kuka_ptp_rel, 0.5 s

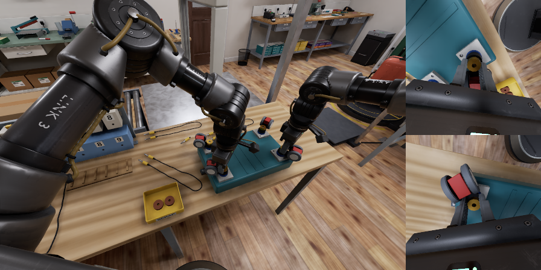R joints 103 25 -116 81 -72 14 93, 600 -250 109, 0 0 -100, -80 60 -1, 24. L joints 115 -7 -126 99 -48 19 -94, 472 -6 109, 0 0 -100, -94 33 0, 25. Torso joints 703. Base. Camera 131 13 602, 70 11 -70, 16 -99 0

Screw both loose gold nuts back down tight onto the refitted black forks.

R: PTP_REL {A1 -1.70, A2 0.07, A3 3.66, A4 -0.71, A5 -2.83, A6 -1.43, A7 59.75}
R: GRIP(0.0)
L: PTP_REL {A1 1.67, A2 -1.98, A3 -2.94, A4 -0.92, A5 3.86, A6 1.51, A7 -59.47}
L: GRIP(0.0)
